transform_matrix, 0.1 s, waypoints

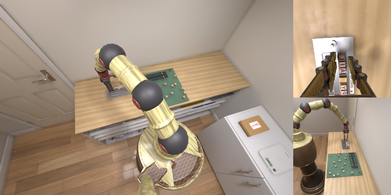R 724 26 65, 2 -2 -100, 93 -38 3, 28. Base. Camera 35 152 1015, 37 -30 -88, -62 -79 1
matrix: 0.378 0.925 0.024 0.724 0.926 -0.378 -0.016 0.026 -0.006 0.028 -1.000 0.065; gripper: 0.028
base: 0.000 0.000 0.000

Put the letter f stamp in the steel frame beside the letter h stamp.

matrix: 0.370 0.928 0.031 0.712 0.929 -0.370 -0.019 0.010 -0.007 0.036 -0.999 0.087
